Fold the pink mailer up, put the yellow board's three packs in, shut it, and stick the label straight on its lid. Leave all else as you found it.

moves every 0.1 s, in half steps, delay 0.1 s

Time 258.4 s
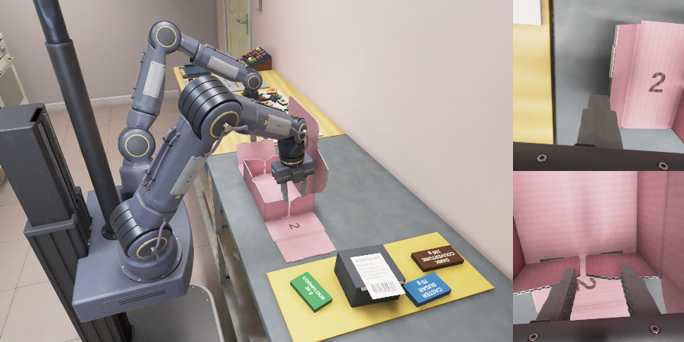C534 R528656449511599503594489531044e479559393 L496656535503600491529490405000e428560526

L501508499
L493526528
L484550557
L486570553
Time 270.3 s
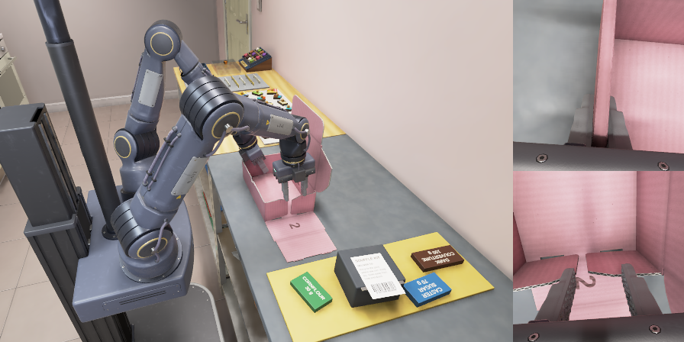C534 R528655449510599504594490531045e479559393 L507668504543589514530500405009e436553493

L499542501
L497546500
L497544500500502500500
L500538500500502497509
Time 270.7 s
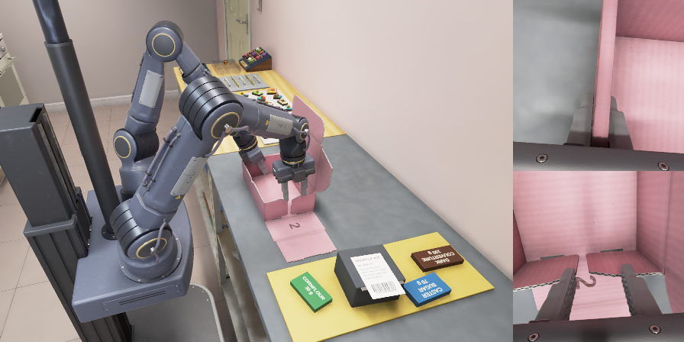C534 R528655449510599504594490531045e480559393 L507670504540590513530501405010e438554492

hold
hold
hold
hold
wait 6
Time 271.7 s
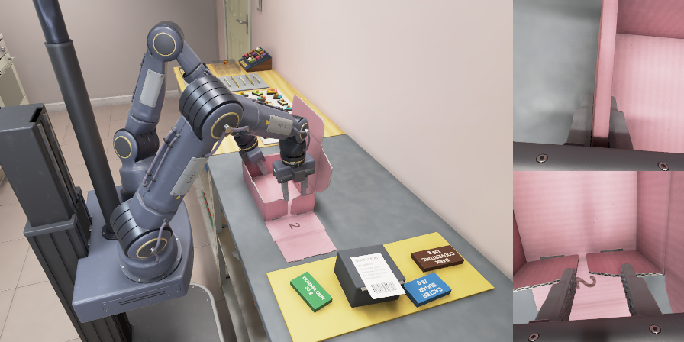C534 R528655449510599504594490531045e479559393 L507670503540591513530500405010e438554494

hold
hold
hold
hold
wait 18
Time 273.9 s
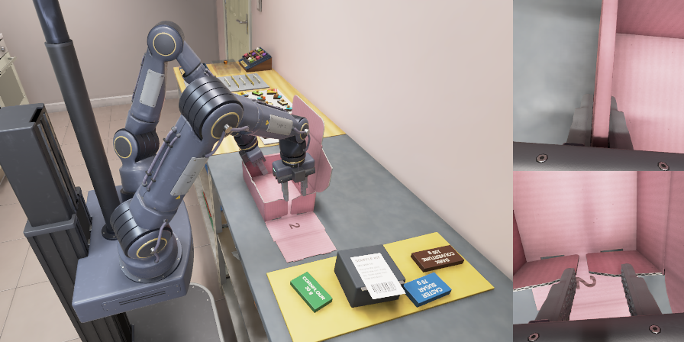C534 R528655449510599504594490531045e479559393 L507670503540591513530500405010e438554494

hold
hold
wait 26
R500474500500502500495 L503514503502500490505
R500448497500508503500 L503500503
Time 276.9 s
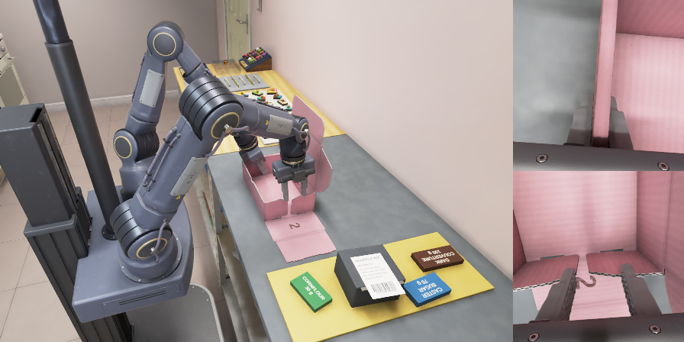C534 R528655448509600503594490531045e479559393 L507670503540591513530500405010e438554494

R500444482500532503500 L501498504
R502460460503556503495 L498500507502500496500
R506482444503566503500 L495502518
R510504433501570504495 L491502529
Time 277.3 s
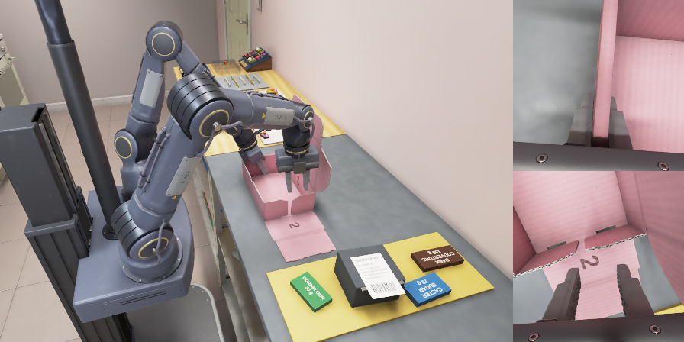C534 R529644443508600502600492502036e475557389 L507670505542590513530500405009e436554493

R511516428501568504500 L486502539
R510522427502568506495 L485502543
R510526430501566504500 L488502535
R510534435501568504495 L495506521
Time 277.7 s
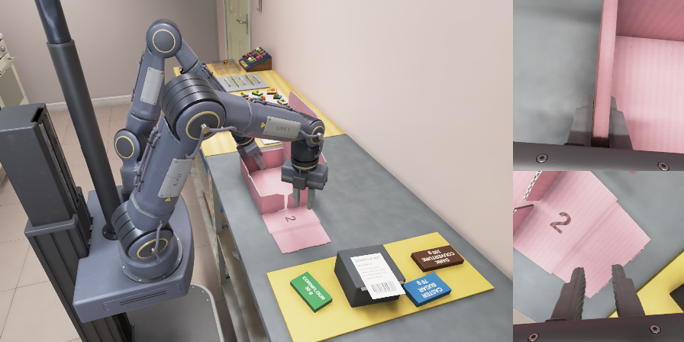C534 R532648427505600500587496451026e472556385 L505670512542590513530500405009e434553499

R507544448503566503500 L498516510
R507556456501568504495 L498524507
R506566468501568504500 L498526507
R505566479501564504495
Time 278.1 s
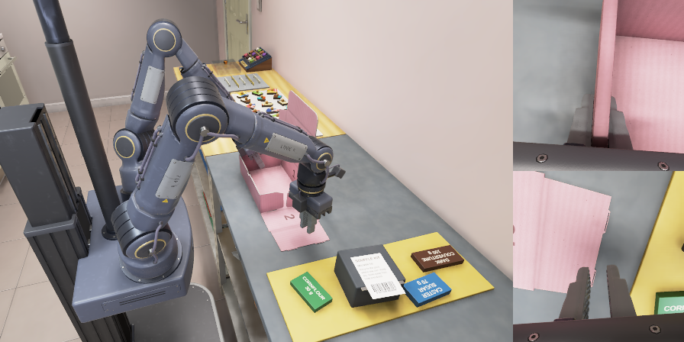C534 R534659416501600499552499414016e474557385 L504670513541590513530500405009e434554502

R502540490501538501500
R500514497500512500497
hold
R500498503500500500497
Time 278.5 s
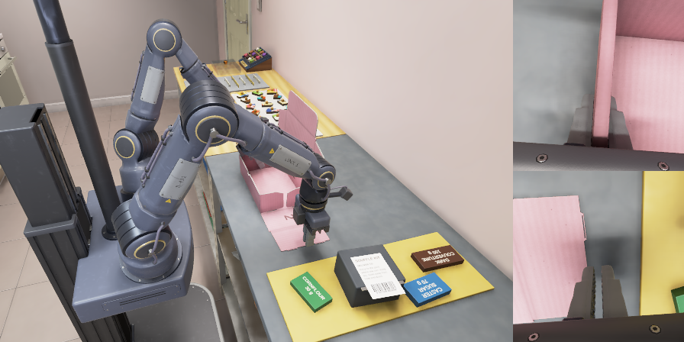C534 R534666413500600500530500405006e479559388 L504670513541590513530500405009e434554502

hold
R499502501
R501518499
R506534498
